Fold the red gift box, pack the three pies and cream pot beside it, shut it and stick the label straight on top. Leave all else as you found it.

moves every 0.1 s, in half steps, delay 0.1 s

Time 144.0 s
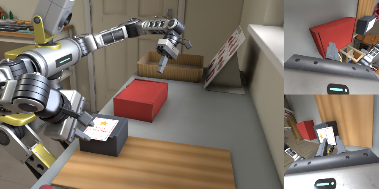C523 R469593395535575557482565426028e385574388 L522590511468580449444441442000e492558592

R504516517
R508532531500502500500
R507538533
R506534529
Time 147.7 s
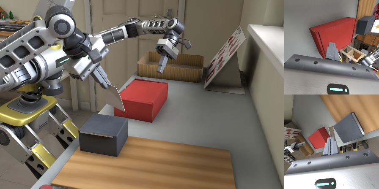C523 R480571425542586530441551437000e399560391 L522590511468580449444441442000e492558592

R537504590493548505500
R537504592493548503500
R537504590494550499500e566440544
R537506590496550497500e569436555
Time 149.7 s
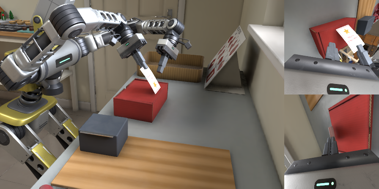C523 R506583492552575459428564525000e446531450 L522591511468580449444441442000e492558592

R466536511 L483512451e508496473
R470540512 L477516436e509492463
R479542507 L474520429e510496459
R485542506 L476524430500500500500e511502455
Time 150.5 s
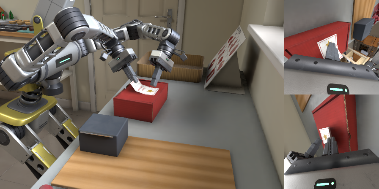C523 R497598495552575459428564525000e449534452 L514599488468580450444441442000e496558578

L499520496
L500516498
L502510500
hold
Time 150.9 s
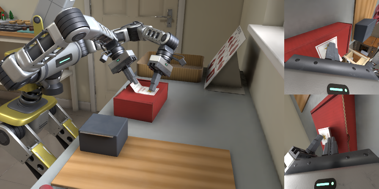C523 R497598495552575459428564525000e449534452 L513602487468580449444441442000e496560578

hold
R500498500500500500512
hold
hold
hold
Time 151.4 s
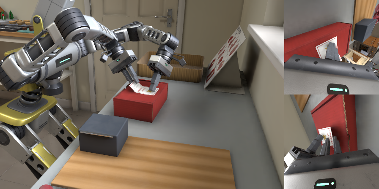C523 R497598495552575459428564525012e449534452 L513602487467580449444440442000e496560578

R498500502
R492500503
R485498506
R476496509
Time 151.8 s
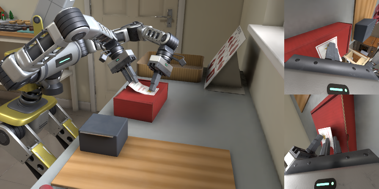C523 R496598496552575459428564525012e449533452 L513602487467580449444440442000e496560578

R468482495 L500502500
R464458470 L498492502
R466448440 L481488507
R472454417 L451488517
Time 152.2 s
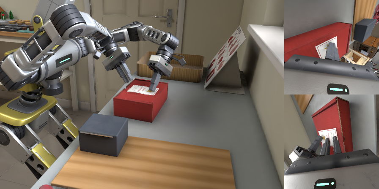C523 R489592492552575459428564525012e443529445 L513601487467580450444441442000e496559579

R482470429 L446498520
R491488464 L466510513
R499498492 L487516506
L498516502
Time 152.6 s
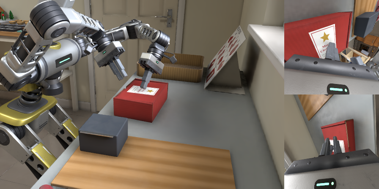C523 R486587481552575460428564525012e438528435 L504601490468580449444441442000e494559585

L500510500e500498498
L500510500
L498504500
L496492501
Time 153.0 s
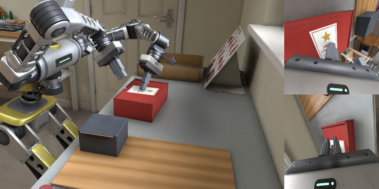C523 R486587481552575459428564525012e438528436 L504602490468580449444441442000e494558585

L479486507
L455486516
L451498517
L468510511
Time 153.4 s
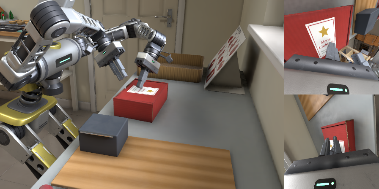C523 R486587481552575459428564525012e438528436 L497600492468580449444441442000e493557589

L487518506
L496518501e500500502
L500512500
hold
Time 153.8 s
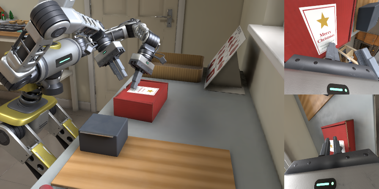C523 R486587481552575459428564525012e438528436 L495602493468580449444441442000e492557591

hold
hold
R494490483500500500538 L501478508
R490480468 L503448521
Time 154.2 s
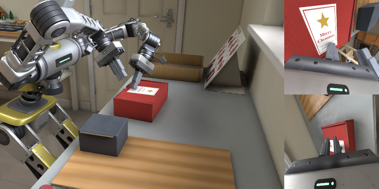C523 R485586479552575459428564525024e437528434 L495601494468580450444441442000e492557591

R485476461 L510436544
R485476461e465494463 L516448567e475490549
R487478462 L519456580e472494554
R487476462 L516458581e472500554
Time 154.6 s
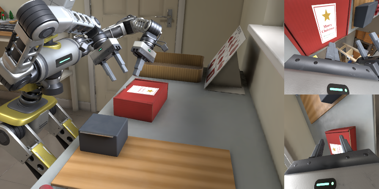C523 R483581471552575459428564525050e430527426 L497589507468580449444441442000e487554601

R485478461 L516460581e472504551
R487478466 L516460581e473504545
R491486478 L516458581e474504539
L517462575e477504533
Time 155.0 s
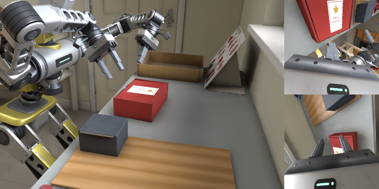C523 R480577464552575460428564525050e424528420 L501580524468580449444441442000e481555611

L511478548
L504492517
hold
hold
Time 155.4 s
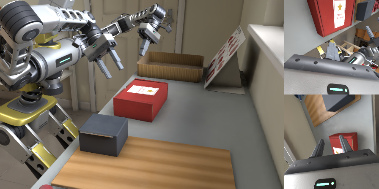C523 R480577464552575459428564525050e424527420 L502577531468580449444441442000e479556613

L500500498500500500540
L500500498500500500540
L500500500500500500540
L500500500500500500513
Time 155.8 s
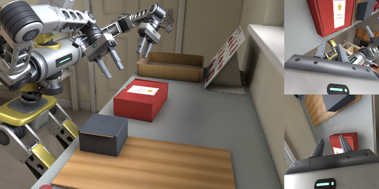C523 R480577464552575459428564525050e424527420 L502577530468580449444441442046e479556613

hold
hold
hold
hold
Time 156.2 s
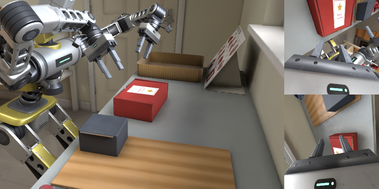C523 R480577464552575459428564525050e424527420 L502577530468580449444441442050e479556613

hold
hold
hold
hold
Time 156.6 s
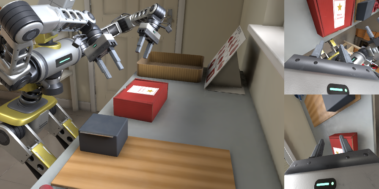C523 R480577464552575459428564525050e424527420 L502577530468580449444441442050e479556613

done
